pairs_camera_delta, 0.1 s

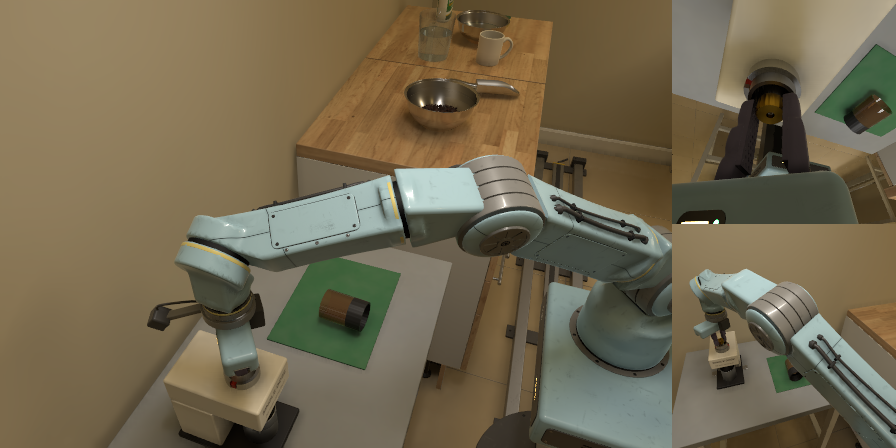R -141 182 727, -1 76 65, -31 -62 72, 22. Base. Camera 813, 0 -76 -65

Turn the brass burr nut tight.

position x=+2 y=+0 z=+1 rotation rx=-0.1 ry=+3.3 rz=+2.2 grip=-22 | base forward=+0 left=+0 turn_left=+0.0
